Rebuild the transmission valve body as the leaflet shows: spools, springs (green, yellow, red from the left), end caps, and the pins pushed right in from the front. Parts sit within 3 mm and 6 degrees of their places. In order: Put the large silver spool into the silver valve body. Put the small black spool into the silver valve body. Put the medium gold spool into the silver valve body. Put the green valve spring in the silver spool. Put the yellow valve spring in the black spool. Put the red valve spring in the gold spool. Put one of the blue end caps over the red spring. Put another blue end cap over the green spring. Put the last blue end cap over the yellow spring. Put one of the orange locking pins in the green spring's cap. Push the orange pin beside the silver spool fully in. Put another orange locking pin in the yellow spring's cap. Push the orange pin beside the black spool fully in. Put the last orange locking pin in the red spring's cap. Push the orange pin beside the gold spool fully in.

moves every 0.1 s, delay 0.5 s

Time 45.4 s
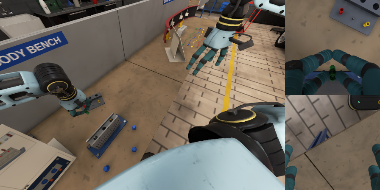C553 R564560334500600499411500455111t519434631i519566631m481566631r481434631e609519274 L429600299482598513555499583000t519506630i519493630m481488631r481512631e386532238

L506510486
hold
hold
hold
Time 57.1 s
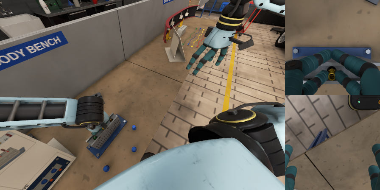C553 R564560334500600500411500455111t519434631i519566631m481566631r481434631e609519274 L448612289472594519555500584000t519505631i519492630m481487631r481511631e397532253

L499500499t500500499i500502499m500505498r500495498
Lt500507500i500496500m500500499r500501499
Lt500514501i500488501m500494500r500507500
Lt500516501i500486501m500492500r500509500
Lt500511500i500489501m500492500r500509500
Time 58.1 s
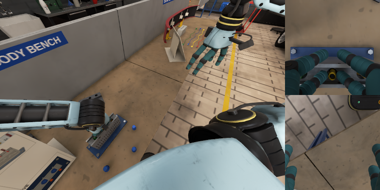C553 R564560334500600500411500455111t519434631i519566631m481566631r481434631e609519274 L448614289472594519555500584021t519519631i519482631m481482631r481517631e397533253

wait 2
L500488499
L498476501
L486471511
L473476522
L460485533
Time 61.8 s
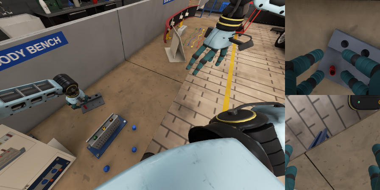C553 R564560334500600500411500455111t519434631i519566631m481566631r481434631e609519273 L401628329472594518555500584025t519521631i519479631m481479631r481521631e393547252

L499499498t500495500i500505500m500505500r500495500
hold
Lt500495500i500505500r500495500
Lt500495500i500505500m500505500r500495500
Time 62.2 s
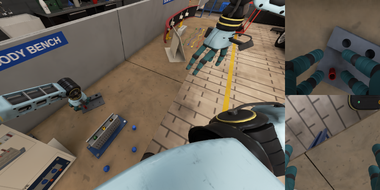C553 R564560334500600500411500455111t519434631i519566631m481566631r481434631e609519273 L401632329472594519555500584025t519521631i519479631m481479631r481521631e393549253

L500499499t500495500i500505500m500505500r500495500
Lt500495500i500505500m500505500r500495500
Lt500495500i500505500m500505500r500495500
Lt500495500i500505500m500500499r500499500
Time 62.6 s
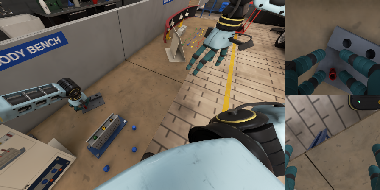C553 R564560334500600500411500455111t519434631i519566631m481566631r481434631e609519273 L401632329472594519555500584017t519516631i519484631m481483631r481516631e393549253

Lt500495500i500505500m500499500
Lt500495500i500505500
Lt500498499i500503499m500505499r500494498
Lt500496497i500507496m500510496r500490496
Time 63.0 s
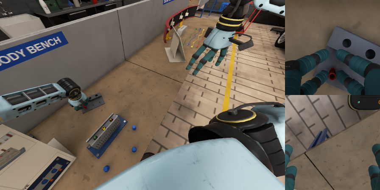C553 R564560334500600500411500455111t519434631i519566631m481566631r481434631e609519273 L401631329472594519555500584006t519511631i519489631m481487631r481513632e393549253

Lt500497498i500506497m500509497r500491497
Lt500499499i500503498m500506498r500494498
L499494499
L499483499
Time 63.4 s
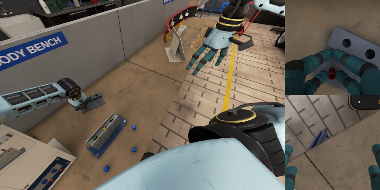C553 R564560334500600500411500455111t519434631i519566631m481566631r481434631e609519273 L401631329472594519555500584000t519506632i519492632m481486631r481512631e393549253

L499469499t500498499
L500456498
L502446497
L506440495
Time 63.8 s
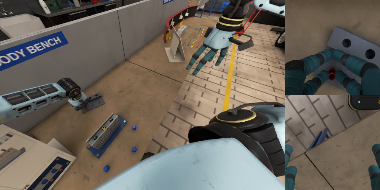C553 R564560334500600500411500455111t519434631i519566631m481566631r481434631e609519273 L401631329472594519555500584000t519507631i519493631m481487631r481511631e393548253

L517444489
L532456481e502473493
L545472474e504479497
L554486469e507482501
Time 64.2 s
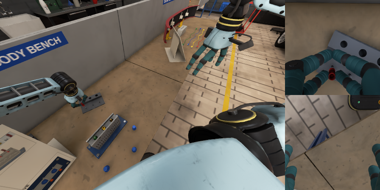C553 R564560334500600500411500455111t519434631i519566631m481566631r481434631e609519273 L401618329472594519555499584000t519506630i519493630m481487631r481511631e392543250

L558494466e508489505
L560499465e511491509
L560500465
L560501465
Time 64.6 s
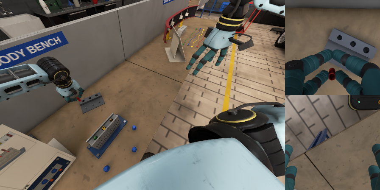C553 R564560334500600500411500455111t519434631i519566631m481566631r481434631e609519274 L410602325472594520555499583000t519506630i519493630m481487631r481511631e391534247

L559500465
L558500466
L551504470
L538511477
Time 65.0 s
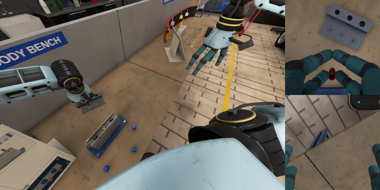C553 R564560334500600500411500455111t519434631i519566631m481566631r481434631e609519274 L430601314471594520555499583000t519506630i519493630m481487631r481511631e394530249

L523513485
L511510492
hold
hold
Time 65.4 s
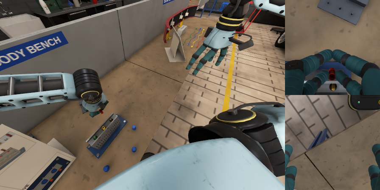C553 R564560334500600500411500455111t519434631i519566631m481566631r481434631e609519274 L449601303471594519555500583000t519506630i519493630m481487631r481511631e401528255

hold
hold
L500502499
L500505499
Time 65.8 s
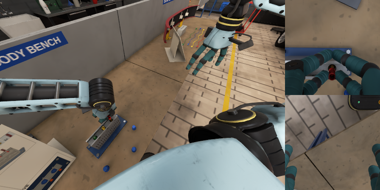C553 R564560334500600500411500455111t519434631i519566631m481566631r481434631e609519274 L455605299471594519555500584000t519506630i519493630m481487631r481511631e404529258

L500508499
L499509499
L499512499
L499514499
L500516498
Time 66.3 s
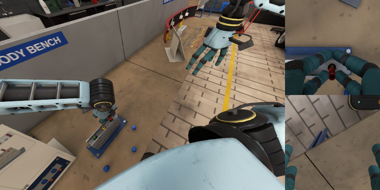C553 R564560334500600500411500455111t519434631i519566631m481566631r481434631e609519274 L455605299472594519555500584000t519506630i519493630m481487631r481511631e405529258

L500516498
L500512498
hold
hold
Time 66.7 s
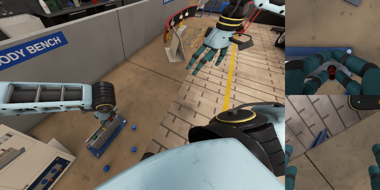C553 R564560334500600500411500455111t519434631i519566631m481566631r481434631e609519274 L455609300472594519555500584000t519506630i519493630m481487631r481511631e405531259

hold
hold
Lt500502500i500499500m500502499r500498499
Lt500509501i500492501m500497500r500504500
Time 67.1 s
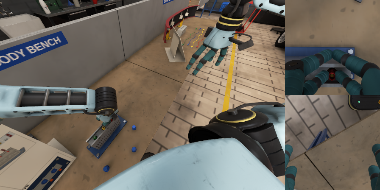C553 R564560334500600500411500455111t519434631i519566631m481566631r481434631e609519274 L455614299472594519555500584000t519506630i519493630m481487631r481511631e405534260

Lt500513501i500487501m500493500r500509500
Lt500512501m500492500r500509500
Lt500507500i500492500m500494500
hold
Lm500499500
hold
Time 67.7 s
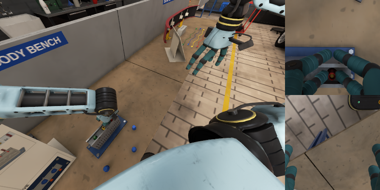C553 R564560334500600500411500455111t519434631i519566631m481566631r481434631e609519274 L455614299472594519555500584010t519514631i519488631m481485631r481514631e405534260

hold
L499487499t500504500i500496500m500497500r500503500
L502475499e502485496
L518471497t500503500m500497500
L537476494
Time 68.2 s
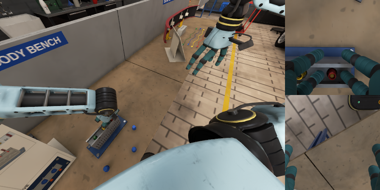C553 R564560334500600500411500455111t519434631i519566631m481566631r481434631e609519274 L455614299472594519555500584024t519520631i519480631m481479631r481521631e405534260

L554487493
L560498492
L556515492
L547529492
L531543494
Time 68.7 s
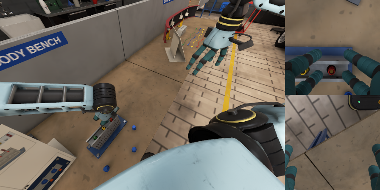C553 R564560334500600500411500455111t519434631i519566631m481566631r481434631e609519274 L458607299472594519555500583032t519524631i519476631m481477631r481523631e409529261

L517549496
L507547497
L502539498
L500525499
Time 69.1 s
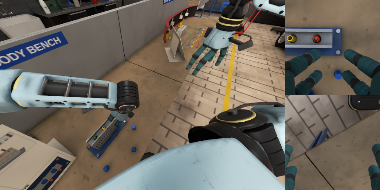C553 R564561334500600500411500455111t519434631i519566631m481566631r481434631e608519274 L477607297471594518555501584032t519524631i519476631m481476631r481524631e424532269

L499512499
hold
hold
hold
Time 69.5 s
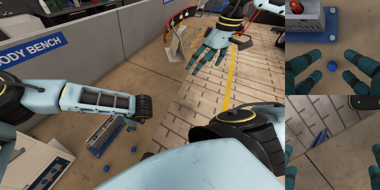C553 R563560334500600500411500455111t519434631i519566631m481566631r481434631e608519274 L483623296471594518555501584032t519524631i519476631m481476631r481524631e431540273

L499505499
L498511499
L499514498
L499513498
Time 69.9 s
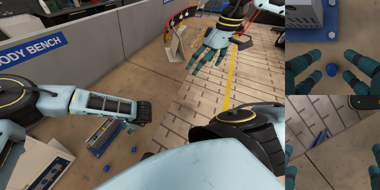C553 R563560334500600500411500455111t519434631i519566631m481566631r481434631e608519274 L483627296472594519555500584032t519524631i519476631m481476631r481524631e432541273

L500509498
hold
hold
hold
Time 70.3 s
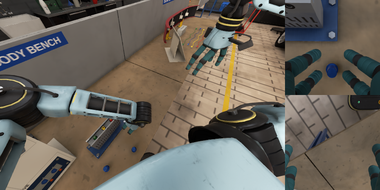C553 R563560334500600500411500455111t519434631i519566631m481566631r481434631e608519274 L483630296471594519555500584032t519524631i519476631m481476631r481524631e432543273

L499499499t500494500i500506500m500506500r500493500
Li500505500m500505500r500495500
Lt500495499i500507498m500507498r500492498
Lt500496500i500505500m500505500r500495500
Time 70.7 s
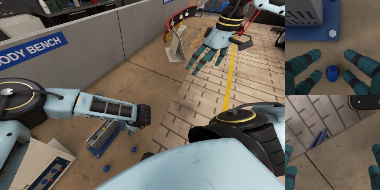C553 R563560334500600500411500455111t519434631i519566631m481566631r481434631e608519274 L483633296472594519555500584032t519524631i519476631m481476631r481524631e432544274

Lt500495500i500505500m500505500r500495500
Lr500496501
Lt500495500i500504500m500504500r500498500
Lt500499499i500502499m500502499r500497499
Lt500497498i500506497m500507497r500492496
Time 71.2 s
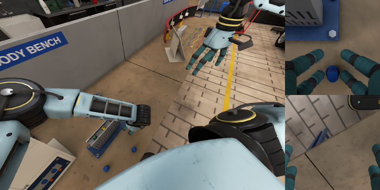C553 R563560334500600500411500455111t519434631i519566631m481566631r481434631e608519274 L483633296472594519555500584021t519518631i519481631m481482631r481518631e432544274

Lt500495497i500510496m500512495r500487495
Lt500494498i500510496m500513495r500486495
Lr500487495
hold
